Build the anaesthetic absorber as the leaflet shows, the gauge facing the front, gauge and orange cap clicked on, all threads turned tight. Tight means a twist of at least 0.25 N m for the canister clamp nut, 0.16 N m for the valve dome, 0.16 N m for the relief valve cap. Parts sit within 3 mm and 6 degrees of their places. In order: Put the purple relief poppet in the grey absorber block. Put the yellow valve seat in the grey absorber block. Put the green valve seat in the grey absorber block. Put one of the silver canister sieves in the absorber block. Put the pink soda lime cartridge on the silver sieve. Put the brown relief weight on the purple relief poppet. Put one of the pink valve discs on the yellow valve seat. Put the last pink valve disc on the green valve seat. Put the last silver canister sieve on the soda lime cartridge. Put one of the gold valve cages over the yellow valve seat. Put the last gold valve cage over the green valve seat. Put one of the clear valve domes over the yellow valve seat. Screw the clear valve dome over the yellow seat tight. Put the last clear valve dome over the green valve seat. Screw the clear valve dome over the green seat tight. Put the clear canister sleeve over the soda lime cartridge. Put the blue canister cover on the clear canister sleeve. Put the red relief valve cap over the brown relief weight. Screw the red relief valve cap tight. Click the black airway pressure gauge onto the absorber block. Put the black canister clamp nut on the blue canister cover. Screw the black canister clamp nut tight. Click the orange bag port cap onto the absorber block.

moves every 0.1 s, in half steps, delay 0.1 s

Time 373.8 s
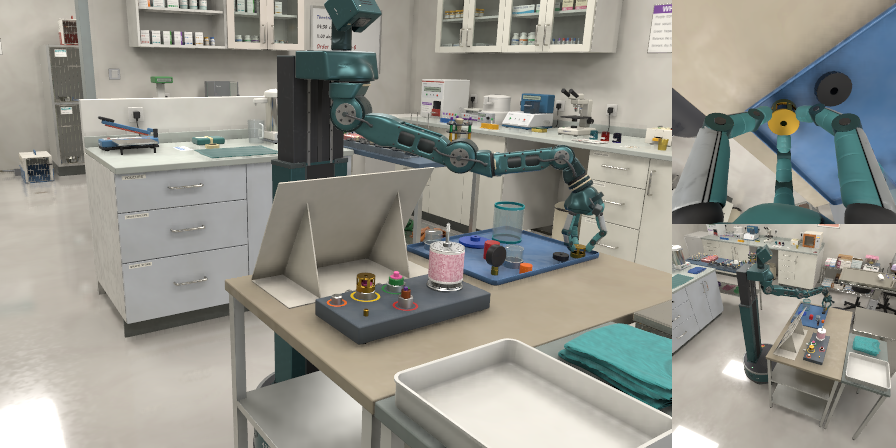C515 R663622637500600500416500554032t500475652i521512652m479512652e586567668

Ri490494496
hold
R500496500
R500486500e500488500
R500476500e500474500
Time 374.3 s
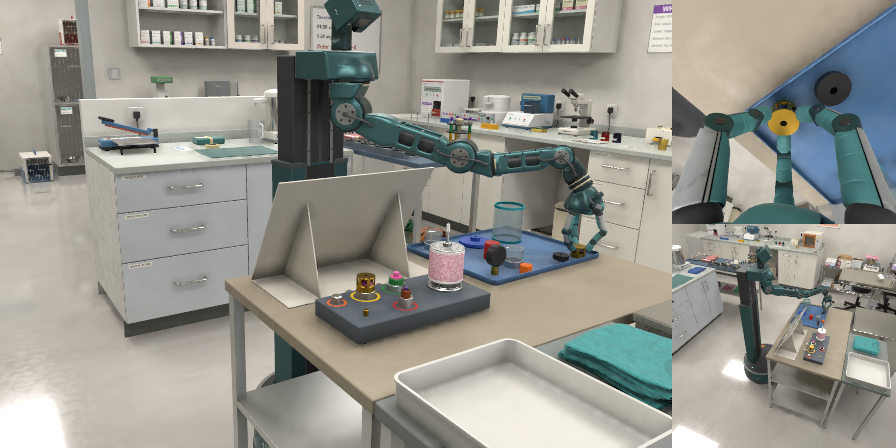C515 R663621637500600500416500554032t500475652i521512652m479512652e586567668

R500466500e500464500
R498460500e500462500
R498450500e500458500
R500446500i491493496m509493496e500454500
R500450500e500454500
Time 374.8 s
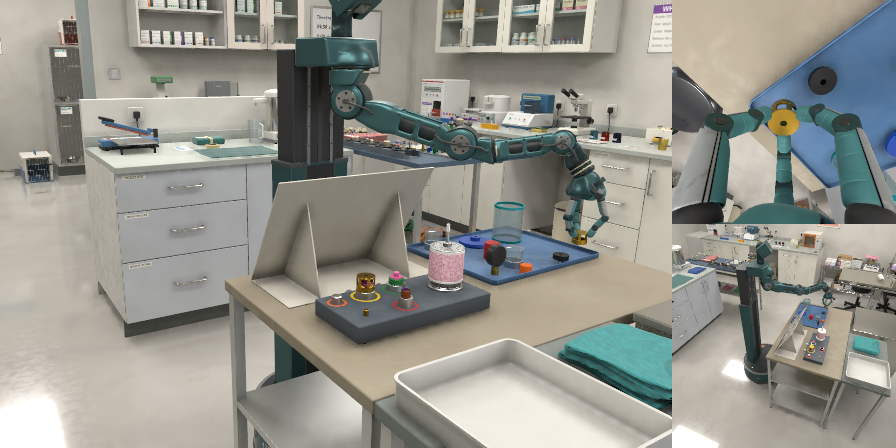C515 R663610637500600500416500554032t500475652i521512652m479512652e586558668

R500452500i491493496m509493496e500456500
R500458500i491493496m509493496e500460500
R500462500i491493496m509493496e500462500
R498464500i491493496m509493496e500462500
R500460500i491493496m509493496e500458500
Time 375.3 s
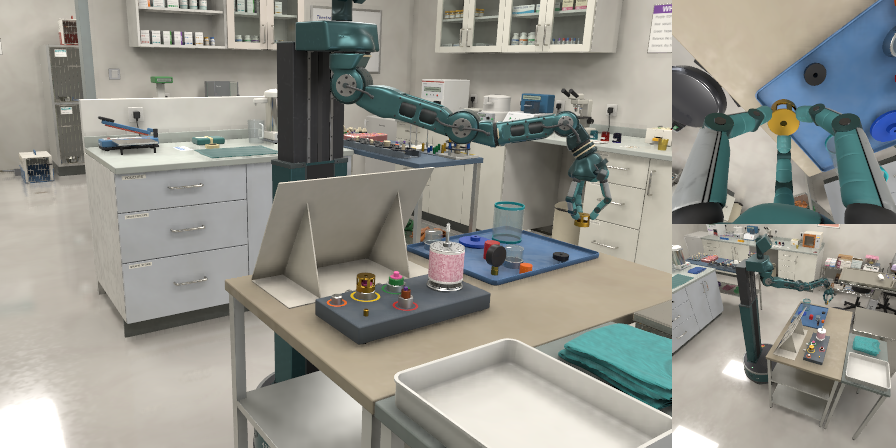C515 R663599637500600500416500554032t500475652i521512652m479512652e586546668

R500460500i491493496m509493496e500460500
R500464500i491493496m509493496e500462500
R498464500i491493496m509493496e498464500
R498460500t500509496i491492495m509493496e500460500
R500456500i491492495m508493496e500456500
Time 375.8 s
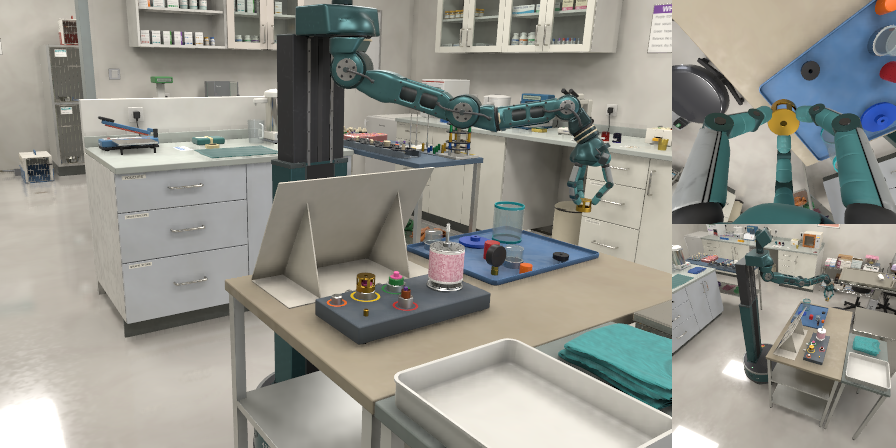C515 R663588637500600500416500554032t500475652i521512652m479512652e586536668

R500454500i491492496m508492496e500456500
R500458500t500509497i491492496m508492496e500458500
R500460500i491492496m508492496e500460500
R500462500i491492496m508492496e500460500
R500458500i491492496m508492496e500460500
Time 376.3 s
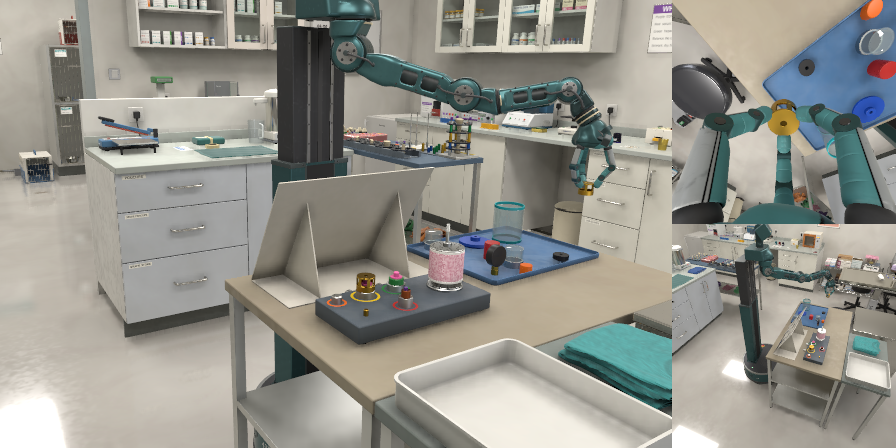C515 R663578637500600500416500554032t500476652i521512652m479512652e586524668

R500460500i491492496m508492496e500460500
R500462500i491492495m508492496e500462500
R498464500i491492495m508492496e500464500
R500460500i491492496m508492496e500462500
R500462500i492492496m508492496e500462500
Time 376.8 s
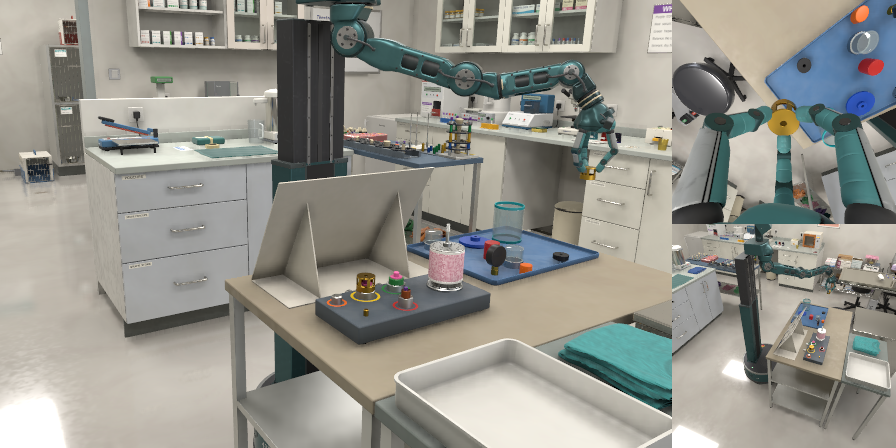C515 R663568637500600500416500554032t500475652i521512652m479512652e586514668

R500466500i492492496m508492496e500464500
R498472500t500510496i492492496m508492496e498466500
R498480500i492492496m508492496e498470500
R500490500i492492496m508492496
Rt500509496i492492496m508492496
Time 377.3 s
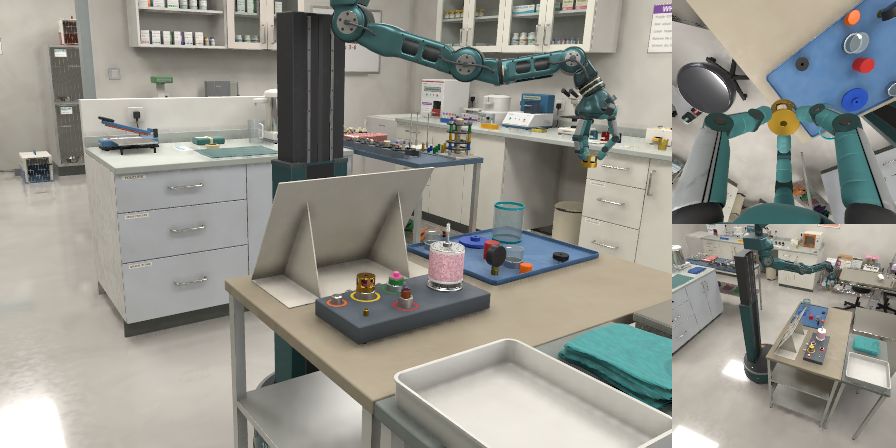C515 R663559637500600500416500554032t500476652i521512652m479512652e586505668

Ri492492496m508492496
Ri492492496m508492496
Rt500509497i492492496m508492496
Ri492492496m507492496
R488500493500502500500i492492496m507492496
R475502485500506500500t500510496i492492496m507492496
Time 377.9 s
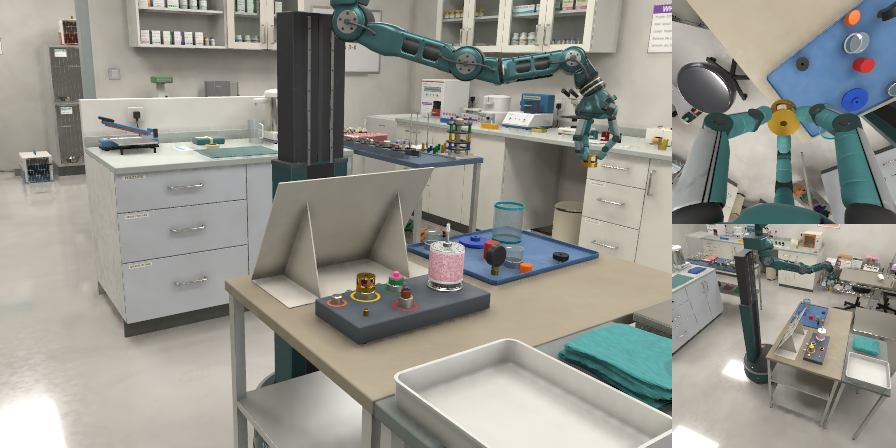C515 R663559637500600500416500554032t500476652i521512652m479512652e586504668

R454506471500510500500i492492496m507492496
R436510458500514500500i492492496m507492496
R421516449500518500500t500509496i492492496m507492496
R411516443500522502500i492492496m507492496
R407518440500524502500t500509497i492492496m507492497
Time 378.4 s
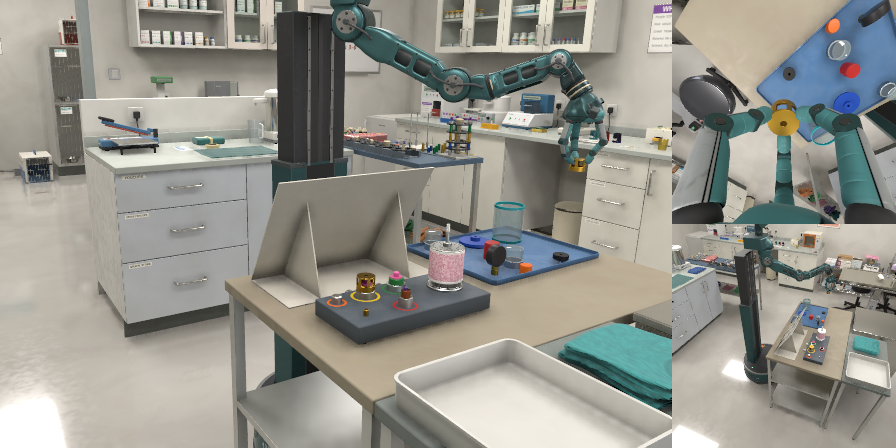C515 R650562628500600500422500563032t500476652i521512652m479512652e577520665

R407518440500524500500i492492496m507492497
R407520440500522500500i492492496m507492497
R407518440500522502500i493492496m508491496
R407518440502522502500i493492496m507491496
R407518440500522500500i493492496m507491496
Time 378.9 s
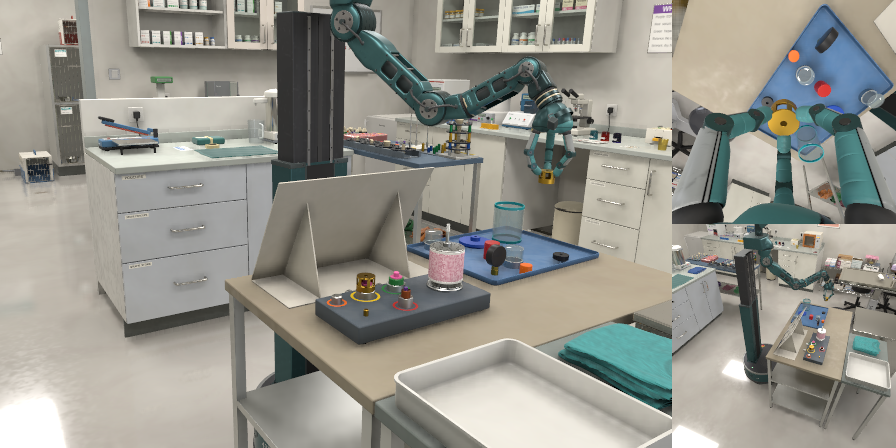C515 R625567612500600500437500578032t500476652i521512652m479512652e563534659

R405518438500524500500t500510496i493492496m507491496
R407518440500524502500i493492496m507491496
R407518440500522502500i493491496m507491496
R407520440500522502500t500509496i493491496m507491496
R407518438500522500500i493491496m507491496
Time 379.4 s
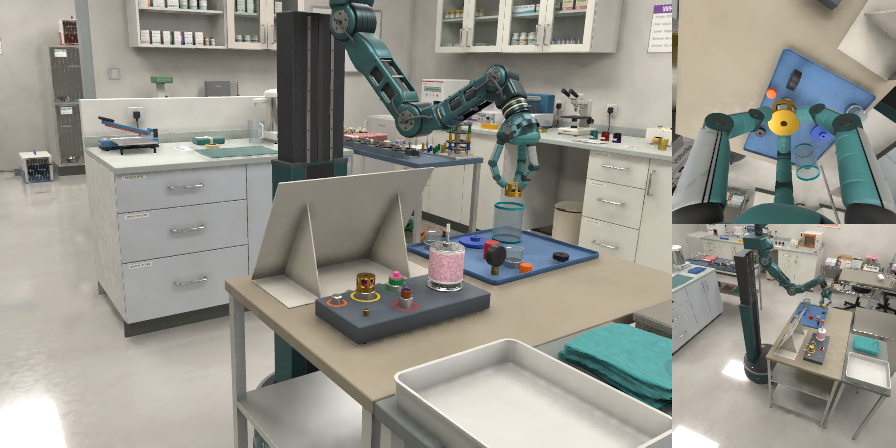C515 R600572596500600500455500589032t500476652i521512652m479512652e550541654

R407518440500524500500i493491496m507491496
R407518440500524500500i493491496m507491496
R407518440500522502500i493491496m507491496
R405518440498522502500i493491496m507491496
R407518440498522500500i493491496m507491496
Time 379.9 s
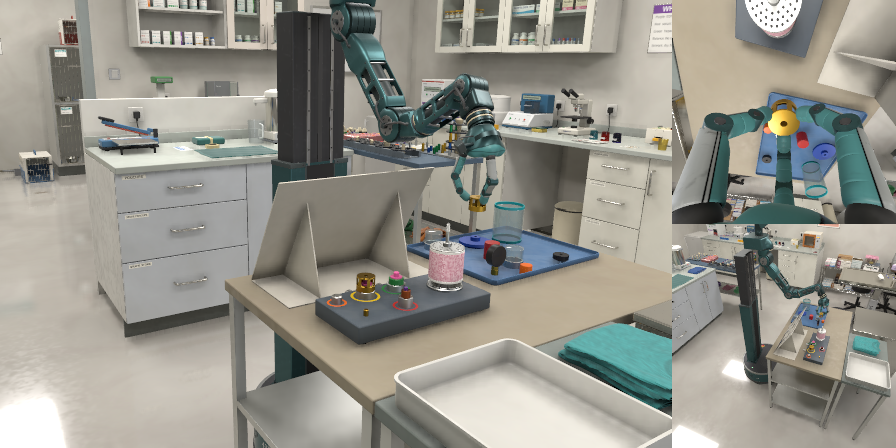C515 R575577580500600501475499597032t500476652i521512652m479512652e538544648

R407520440500522500500i493491496m507491496
R407518438500524500500i493491496m507491496
R409522441500524502500i493491496m507491496
R409526443498522502500i493491496m507491496
R413536445498520500500i493491496m507491496
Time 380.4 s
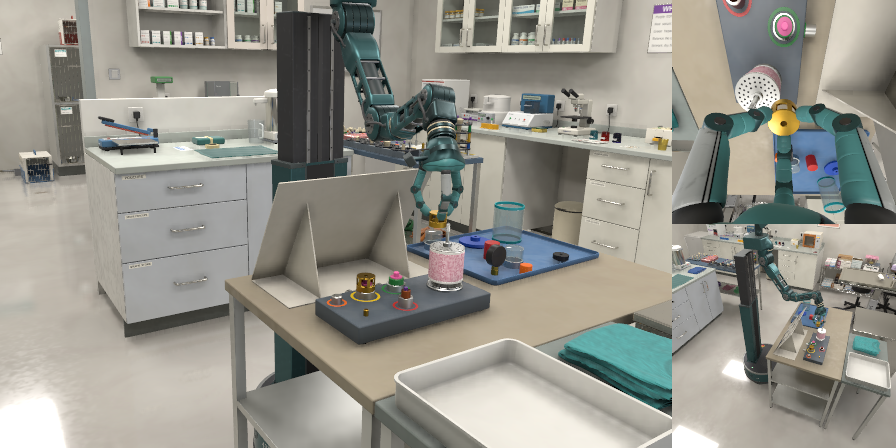C515 R550582564500600501496499600032t500476652i521512652m479512652e528542641

R417546447498520500500i493491496m507491496
R432554456498516500500i493491496m507491496
R452560469500512502500i493491496m507491496
R473556482500508502500i493491496m507491496
R488544491i493491496m507491496
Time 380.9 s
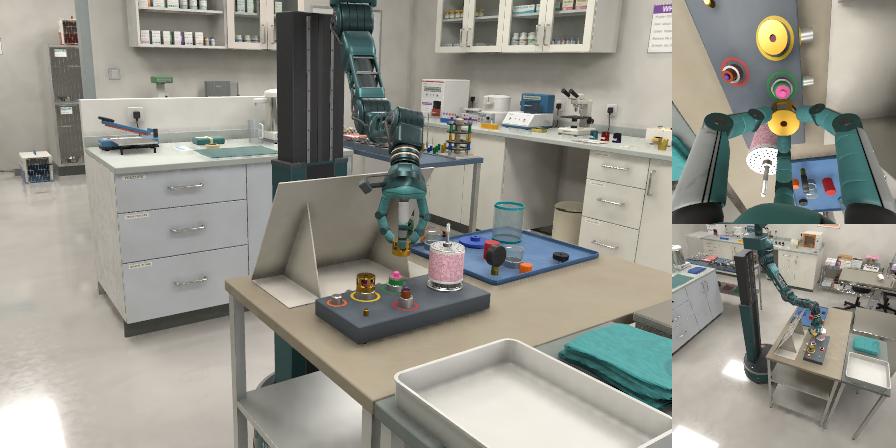C515 R531595552500600501512499599032t500476652i521512652m479512652e520537633

R496526498i493491496m507491496
R500510500498500500500i493491496m507491496
Ri493491496m507491496
Ri493491496m507491496
Ri493491496m507491496
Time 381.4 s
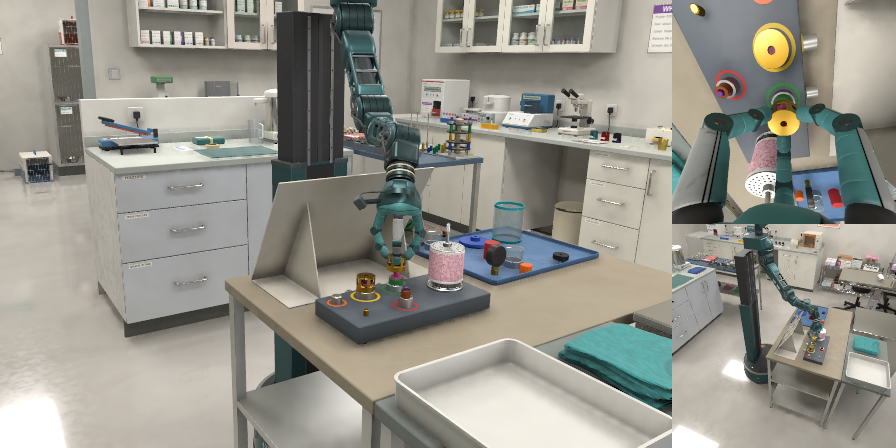C515 R529602550500600500514500599032t500476652i521512652m479512652e520535632

R502502502i493491496m507491496
R502508502i493491496m507491496
R502512502i493491497m507491497
R502514502i493491497m507491497
R502514500500502500500i493491496m507491496
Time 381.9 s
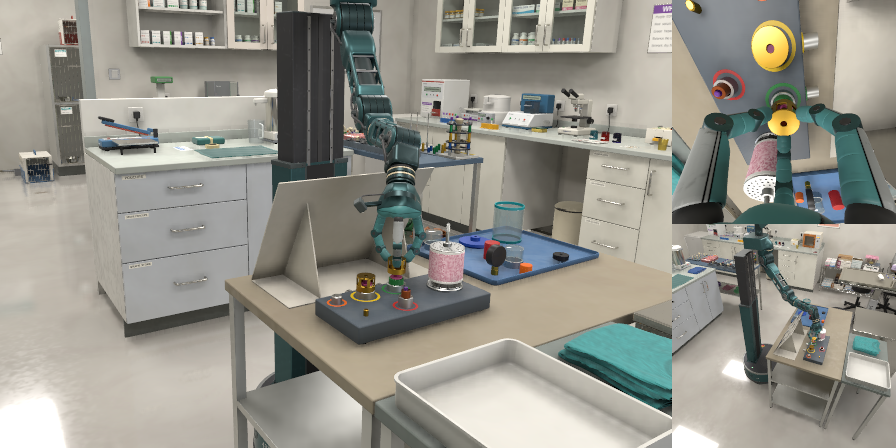C515 R529604551500600500514500599032t500476652i522512652m479512652e520536632

R502512500500506500500i493491496m507491496
R500510500500510500500i493491496m507491496
R500506500500512500500t500509497i493491496m506491496
R500502498498516500500i493491496m506491496
R500502500500516500500i493491496m507491496
